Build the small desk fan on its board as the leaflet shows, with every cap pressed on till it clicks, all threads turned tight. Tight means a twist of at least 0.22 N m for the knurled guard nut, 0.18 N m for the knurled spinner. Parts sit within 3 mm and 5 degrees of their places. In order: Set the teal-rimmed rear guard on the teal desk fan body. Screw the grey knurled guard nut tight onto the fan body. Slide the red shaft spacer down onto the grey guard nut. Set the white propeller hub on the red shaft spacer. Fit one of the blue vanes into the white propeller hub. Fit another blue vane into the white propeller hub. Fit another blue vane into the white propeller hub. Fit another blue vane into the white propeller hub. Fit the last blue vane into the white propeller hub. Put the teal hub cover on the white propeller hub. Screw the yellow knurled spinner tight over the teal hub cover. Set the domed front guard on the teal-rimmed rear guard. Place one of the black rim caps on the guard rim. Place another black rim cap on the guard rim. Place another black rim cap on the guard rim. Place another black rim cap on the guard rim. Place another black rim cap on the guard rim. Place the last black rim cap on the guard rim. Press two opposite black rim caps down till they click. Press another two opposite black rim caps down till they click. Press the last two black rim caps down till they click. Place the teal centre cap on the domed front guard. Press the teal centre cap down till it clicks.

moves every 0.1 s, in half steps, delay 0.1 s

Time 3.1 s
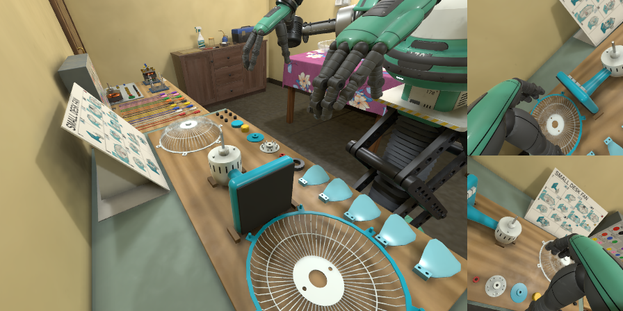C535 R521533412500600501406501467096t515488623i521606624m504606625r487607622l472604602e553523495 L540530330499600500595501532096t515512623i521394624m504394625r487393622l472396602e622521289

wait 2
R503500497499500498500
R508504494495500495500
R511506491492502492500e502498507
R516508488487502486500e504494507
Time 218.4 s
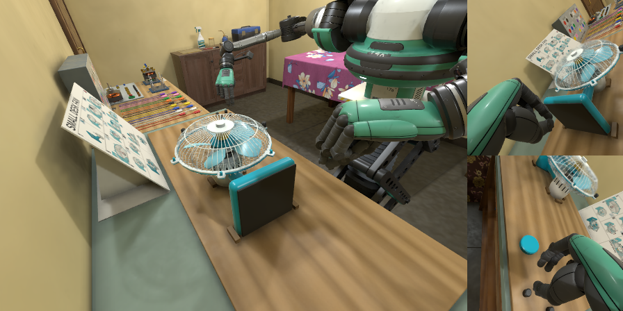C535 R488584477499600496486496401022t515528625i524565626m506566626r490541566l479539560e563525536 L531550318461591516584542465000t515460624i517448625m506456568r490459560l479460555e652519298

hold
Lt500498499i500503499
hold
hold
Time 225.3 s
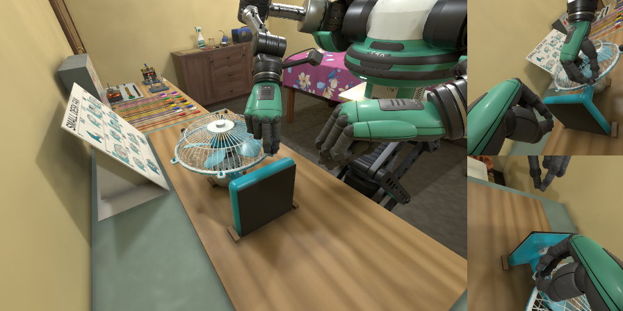C535 R515566354500600496480496402007t515535624i524556626m506557625r490543556l478542551e515499462 L531550317461591516584542465000t515460623i517448625m506456568r490459560l479460555e652519298

hold
Rt500505499i500497499m500497499
R500498500t500501500i500499500m500499500
Rt500499500i500501500m500501500
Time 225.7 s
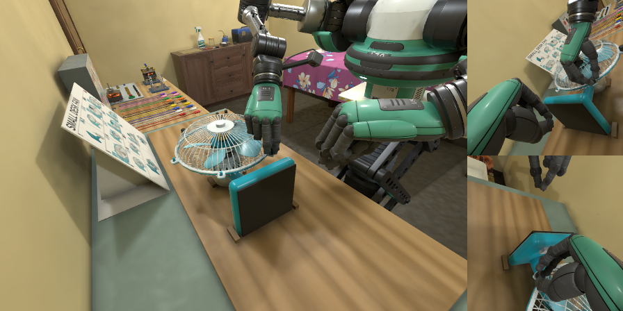C535 R515566354500600496480496402007t515534625i524556626m506558625r490543556l478542551e515499462 L531550317461591516584542465000t515460623i517448625m506456568r490459560l479460555e652519298

Rt500499500i499502500m500502500
Rt500498500i499503500m500502500
Rt500497500i500503500m500503500
Rt500496500i500506500m500505500r500499502l500499502
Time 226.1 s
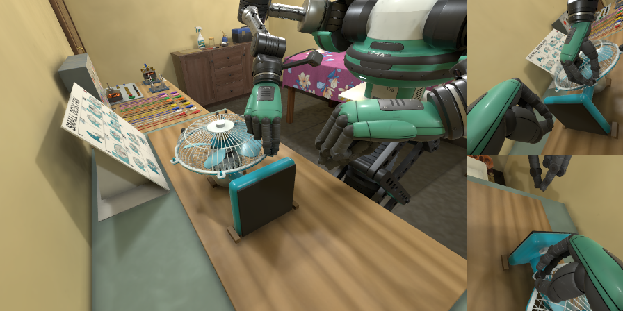C535 R515566354500600496480496402012t514532625i523559626m506560626r490543556l478542551e515499462 L531550317461591516584542465000t515460623i517448625m506456568r490459560l479460555e652519298

R500492500t500498500i500504500m500503500r500498503l501498503
R499468502498502499500t501498500i500504500m500503500r500497504l501498506
R498440508498510499500r500499506l500499504e508468517
R491412529499526497500l500500503e513452535
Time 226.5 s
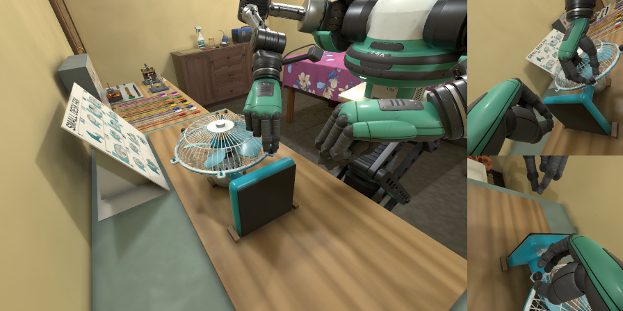C535 R514562354501600496479496402020t515529625i523564626m506564626r490540560l478540555e515498463 L530550317461591516584542465000t515460623i517448625m506456568r490459560l479460555e652519298

R485408555500540496500r500500504l500500502e516450556
R474434589498546495500e517464585
R464472614498546495500r500500502e517486605
R460512627498542495500l501500501e518512612
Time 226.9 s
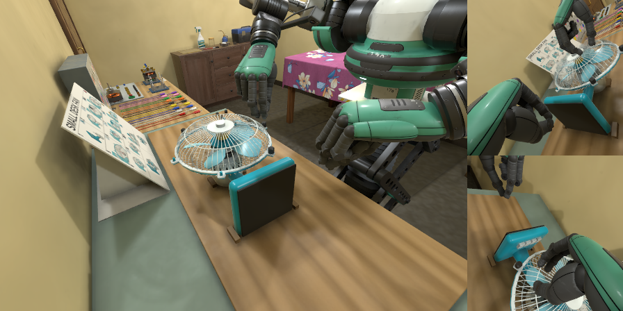C535 R511547364502600494457496410021t515529625i523565626m506565626r490540565l478540558e518489474 L531550317461591516584542465000t515460623i517448625m506456568r490459560l479460555e652520298

R461530625497538496500r500500501e523528612
R462544624499534497500e527544608
R461544621499532497500l500499501e536548607
R462546624500532496500e545554603
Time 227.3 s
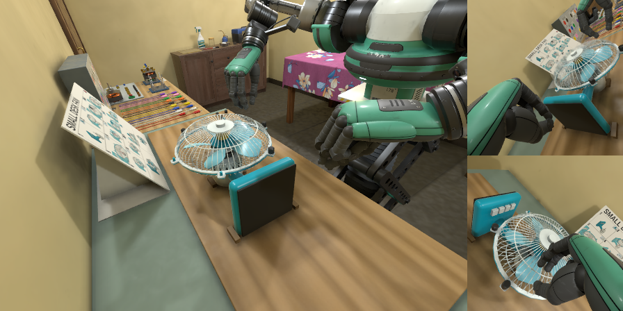C535 R504552390503600491434495425021t515529625i523565626m506565626r490540566l479540559e522494497 L531550318461591516584542465000t515460623i517448625m506456568r490459560l479460555e652520298

R464546624500532496500e553558598
R464546624499534497500
R463544622499534497500
R465546623499532497500
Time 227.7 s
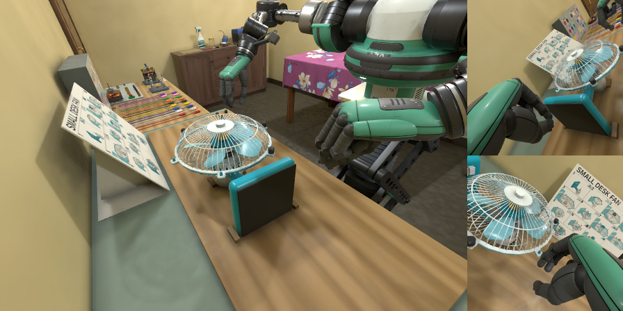C535 R496561414503599489418496442021t515529625i523565626m506565626r490540566l478539560e533507517 L530549317461591516584542465000t515460623i517448625m506456568r490459560l479460555e652519298

R465544623499532497500
R465544623498532499500
R463544622498532499500
R463544622498532499500
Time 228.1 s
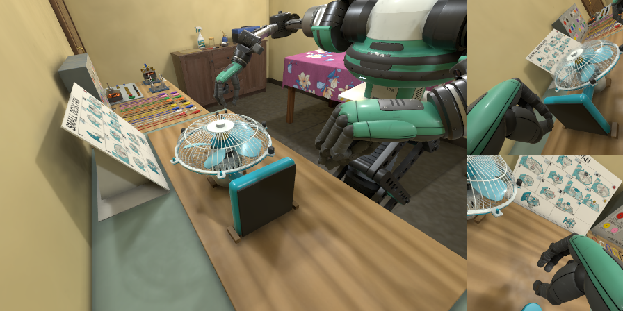C535 R488571442501599486406496466021t515529625i523565626m506565626r490540566l478539560e550520531 L531550317461591516584542465000t515460623i517448625m506456568r490459560l479460555e652520298

R464544620498534499500
R466548619496534498500e564526519
R469550609498532499500e551524513
R475548586498528499500e534518507
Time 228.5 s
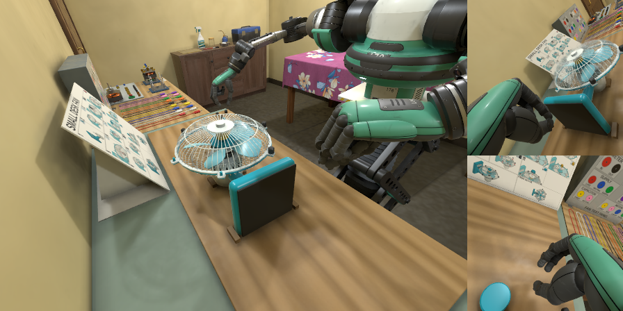C535 R480581467499599483401497489021t515529625i523565626m506565626r490540566l478539560e565526537 L531550317461591516584542465000t515460623i517448625m506456568r490459560l479460555e652520298

R482536553499520502500
R493522525499512502500
R498508508500504500500
hold
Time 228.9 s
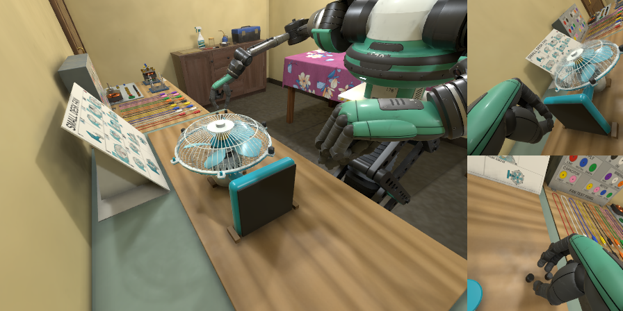C535 R477587477496598482400497501021t515529625i523565626m506565626r490540566l478539560e570528538 L531550318461591516584542465000t515460623i517448625m506456568r490459560l479460555e652520298

hold
R499520493
R497542488502500501500e471480495
R497550488e467472495
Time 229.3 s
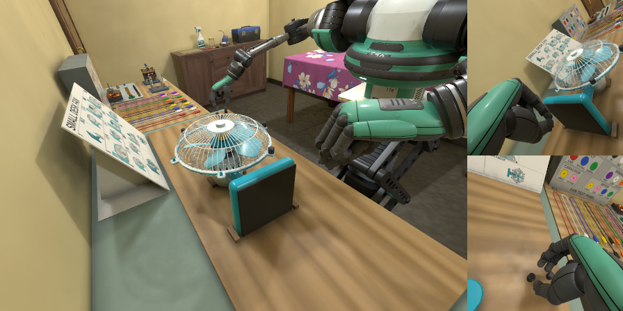C535 R477589477497598482400497501021t515529625i523565626m506565626r490540566l478539560e569528537 L531550317461591516584542465000t515460623i517448625m506456568r490459560l479460555e652520298

R498544490e471476495
R498526495
R501510498
Rm500501500
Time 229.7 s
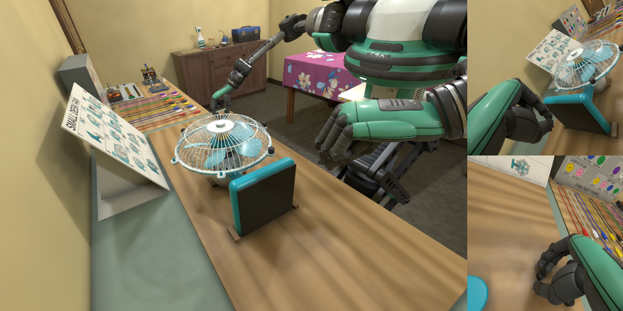C535 R476597475496598483400497501021t515528625i523565626m506564625r490540566l478539560e563524536 L530550317461591516584542465000t515460623i517448625m506456568r490459560l479460555e652520298

hold
R500500500t500503500i500496500m500497500
R500498500t500505500i500494500m500495500
R500496500t500506500i500493500
